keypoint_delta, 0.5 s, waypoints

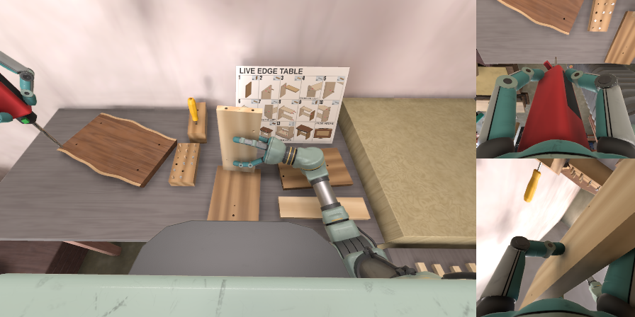R 10 509 421, -94 -1 33, -33 0 -94, 94, tips 0 7 127, 65 45 145, -64 46 143. L -424 242 293, 0 100 0, 87 0 49, 39, tips 0 24 145, 22 -16 146, -29 -12 146. Base. Head 1 55. Camera 1521, 0 82 57, 100 0 0

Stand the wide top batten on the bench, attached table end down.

R500500498515499544484500455t500420520i506497502m493496503 L500499500487500492513500506t500468480i458523467m543523469 B500500501
